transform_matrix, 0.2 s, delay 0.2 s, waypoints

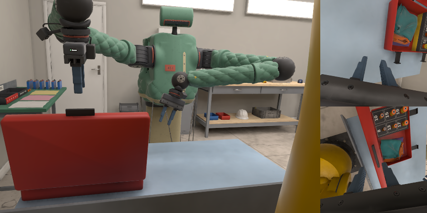R 941 -516 403, -17 1 -99, -99 4 17, 40. L 573 -173 184, 23 -39 -89, -13 -92 37, 32. Base. Camera 1623 -449 504, -95 23 -22, 22 97 4
right matrix: -0.045 -0.985 -0.165 0.941 -0.999 0.044 0.011 -0.516 -0.004 0.166 -0.986 0.403; gripper: 0.040
left matrix: 0.966 -0.126 0.228 0.573 -0.029 -0.922 -0.385 -0.173 0.259 0.365 -0.894 0.184; gripper: 0.032
base: 0.000 0.000 0.000

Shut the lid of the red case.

right matrix: -0.014 -0.987 -0.162 0.952 -1.000 0.013 0.005 -0.520 -0.003 0.162 -0.987 0.403
left matrix: 0.964 -0.129 0.233 0.573 -0.028 -0.919 -0.393 -0.174 0.264 0.372 -0.890 0.184
